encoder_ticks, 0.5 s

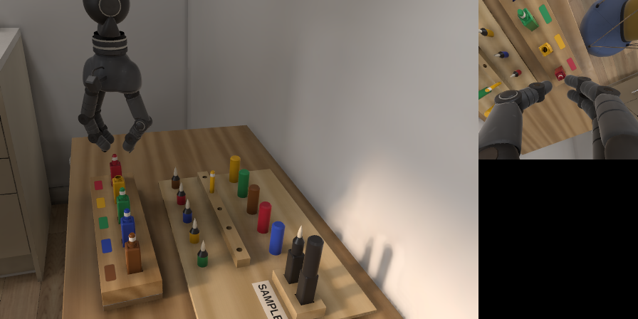R joints 119 9 -109 118 -64 19 38, 568 119 139, 0 0 -100, -95 32 0, 25, tips 0 -23 177, 15 20 178, -15 29 178. Torso joints 590. Camera 718 -651 517, 11 87 -47, 99 -9 6
3406,2146,806,3389,1325,2264,2478,25,0,-23,177,15,20,178,-15,29,178,590

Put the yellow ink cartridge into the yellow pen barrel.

3417,2141,754,3239,1321,2324,2330,25,0,-24,177,15,23,178,-15,23,178,591
